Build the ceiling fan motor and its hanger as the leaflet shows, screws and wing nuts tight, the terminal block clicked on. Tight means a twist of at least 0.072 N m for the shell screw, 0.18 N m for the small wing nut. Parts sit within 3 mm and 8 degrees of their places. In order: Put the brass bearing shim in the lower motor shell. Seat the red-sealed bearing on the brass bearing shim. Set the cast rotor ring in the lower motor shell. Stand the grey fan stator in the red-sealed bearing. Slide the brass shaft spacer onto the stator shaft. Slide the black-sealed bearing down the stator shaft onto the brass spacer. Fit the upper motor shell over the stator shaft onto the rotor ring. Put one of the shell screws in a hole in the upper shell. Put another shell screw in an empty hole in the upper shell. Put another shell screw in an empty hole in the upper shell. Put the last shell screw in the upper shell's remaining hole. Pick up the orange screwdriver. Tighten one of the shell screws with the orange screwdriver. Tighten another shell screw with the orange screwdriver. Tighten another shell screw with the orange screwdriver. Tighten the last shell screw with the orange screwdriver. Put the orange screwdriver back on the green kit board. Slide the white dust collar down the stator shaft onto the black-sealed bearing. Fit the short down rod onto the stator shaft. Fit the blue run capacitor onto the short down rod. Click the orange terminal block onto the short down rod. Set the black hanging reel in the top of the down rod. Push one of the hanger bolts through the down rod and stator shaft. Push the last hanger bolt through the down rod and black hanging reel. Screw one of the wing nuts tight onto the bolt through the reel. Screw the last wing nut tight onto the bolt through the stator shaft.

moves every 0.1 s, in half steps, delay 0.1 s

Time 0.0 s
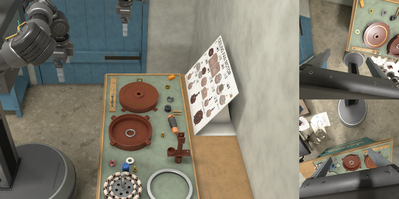C543 R426739543500600500502500600110e422663481 L482750640500600500499500400110e430668673

hold
R500494500 L500494500
R500480500e500482500 L500480500e500482500
R498464499e500464500 L500462500e500464500
R498452499e498454499 L498452499e500454500
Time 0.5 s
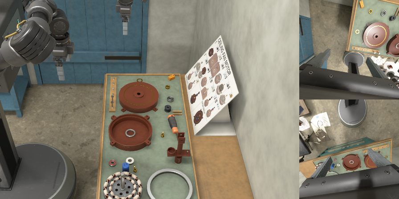C543 R426735543500600500502500600110e422659481 L482746640500600500499500400110e430664673

R498450499e496452499 L498450499e498454499
R500454500e498456499 L500454500e498456499
R500466500e504462501 L500464500e502462501
R500482500e506476502 L500482500e503476503
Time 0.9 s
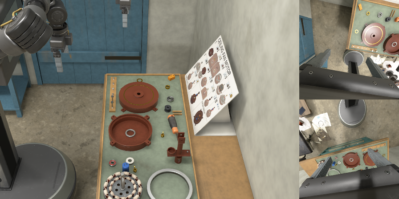C543 R426725543500600500502500600110e422650481 L481736640500600500499500400110e430655673

hold
hold
hold
R500498500
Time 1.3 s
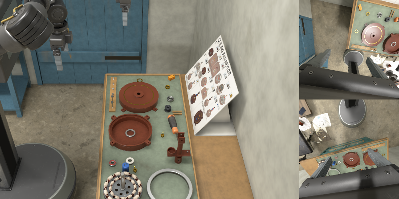C543 R426725543500600500502500600110e422648481 L482736640500600500499500400110e430654674

hold
B500500495
B500500485
B500500472
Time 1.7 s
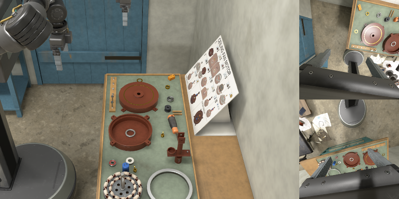C543 R425724542500600500503500600110e420648479 L483735638500600500497500400110e431654672

L501500496 B500500459
L500498494 B500500448
R497500495 L500498494 B500500439
L499498496 B500500433
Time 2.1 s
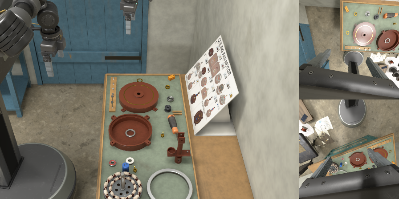C543 R419725528500600500518500598110e405648468 L490735615500600500482500402110e444654657

B500500426
L498500499 B500500423
B500500423
R499500497 B500500423
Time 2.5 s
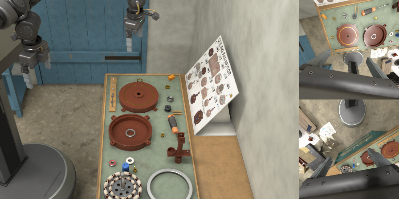C543 R405724511500600500540500592110e378648455 L494736580500600500461500408110e459654630

B500500427
B500500432
B500500440
R501498504 B500500450
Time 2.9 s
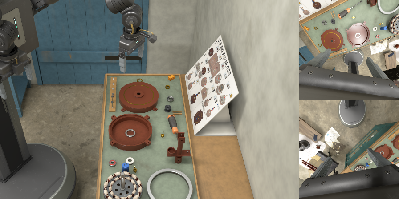C543 R390725498500600500557500582110e352649449 L490735547500600500443500418110e466654604

B500500460
L503500505 B500500472
B500500486
R503500503 L503500505 B503500495
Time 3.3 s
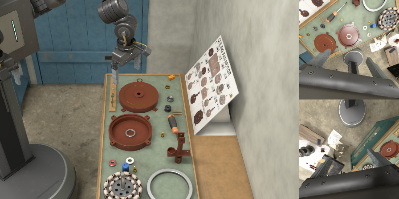C543 R382724494500600500564500576110e340648449 L487735534500600500436500423110e468654593

B511500500
B523500501
B535500500
B546500500
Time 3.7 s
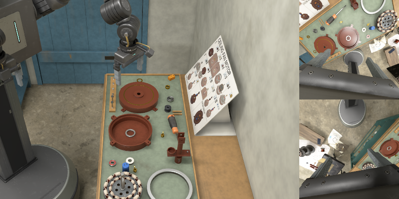C543 R388724490501600500565500576110e347648443 L493735530500600500436500423110e475654587

B554500500
B559500499
B563500499
B565500499
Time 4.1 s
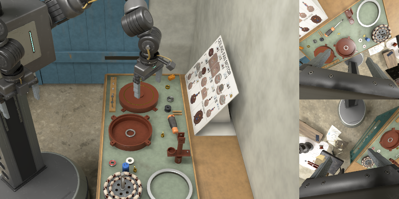C543 R408724472500600500565500576110e366648427 L513735512500600500436500424110e494654571

B563500499
B558500499
B552500499
B545500500
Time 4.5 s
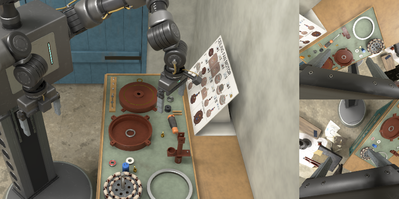C543 R428725455500600500565500576110e385648410 L533736495500600500435500424110e514654554

B533500500
B522500500
hold
B502500508
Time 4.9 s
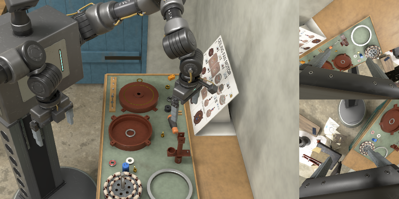C543 R436725449500600500565500576110e393648404 L541736488500600500435500424110e522654548

B500500522
L498498506 B500500539
R508500502 B500500553
L507504504 B500500564
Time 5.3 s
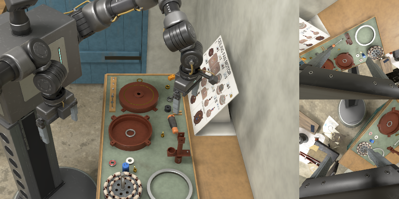C543 R443724454500600500557500582110e406648405 L543735504500600500443500418110e520654561

R505500504 L504502506 B500500569
B500500570
L495496503 B500500566
B499500557
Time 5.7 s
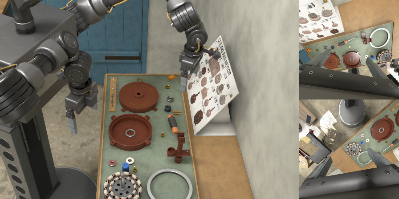C543 R459724468500600500539500592110e433648411 L547736537500600500461500408110e512654588

B499500545
L499500496 B500500531
B501500514
R497500495 L501498492
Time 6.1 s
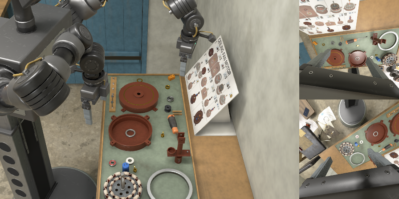C543 R466724475500600500530500596110e445648416 L546736553500600500471500404110e506654599

L499498491
hold
hold
hold
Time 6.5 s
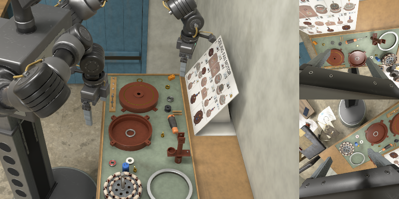C543 R465724474500600500530500595110e444648416 L546735551500600500470500404110e506654598

hold
hold
hold
L489512513500502500460
